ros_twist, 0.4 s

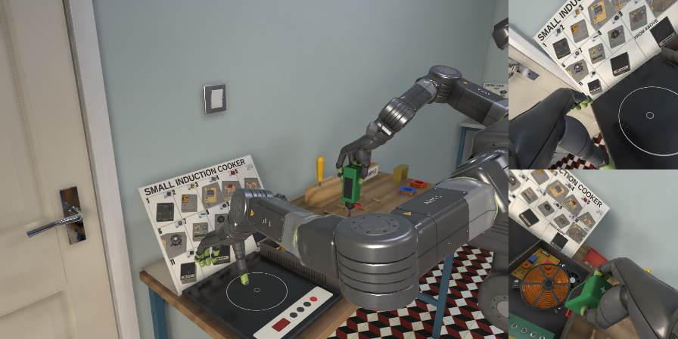R 415 21 246, -1 3 -100, 100 7 -1, 36, tips 15 20 124, 23 71 125, 6 71 125, -10 42 56, -22 42 51. L 453 470 134, 0 0 -100, -100 -1 0, 96, tips 15 12 123, 21 -106 124, 4 -106 125, -13 -107 122, -28 -104 102. Base. Camera -135 940 627, 69 -65 -32, -69 -72 -2

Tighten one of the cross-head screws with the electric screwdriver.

right_twist: {linear: {x: 0.000, y: 0.000, z: -0.021}, angular: {x: 0.00, y: 0.00, z: 0.00}}
right_gripper: {position: 0.021}
right_thumb: {thumb_x: 0.000, thumb_y: 0.000, thumb_z: 0.000}
right_index: {index_x: 0.000, index_y: 0.000, index_z: 0.000}
right_middle: {middle_x: 0.000, middle_y: 0.000, middle_z: 0.000}
right_ring: {ring_x: 0.000, ring_y: 0.000, ring_z: 0.000}
right_little: {little_x: 0.000, little_y: 0.000, little_z: 0.000}
left_twist: {linear: {x: 0.000, y: 0.000, z: 0.000}, angular: {x: 0.00, y: 0.00, z: 0.00}}
left_gripper: {position: 0.096}
left_thumb: {thumb_x: 0.000, thumb_y: 0.000, thumb_z: 0.000}
left_index: {index_x: 0.000, index_y: 0.000, index_z: 0.000}
left_middle: {middle_x: 0.000, middle_y: 0.000, middle_z: 0.000}
left_ring: {ring_x: 0.000, ring_y: 0.000, ring_z: 0.000}
left_little: {little_x: 0.000, little_y: 0.000, little_z: 0.000}
cmd_vel: {linear: {x: 0.000, y: 0.000}, angular: {z: 0.000}}
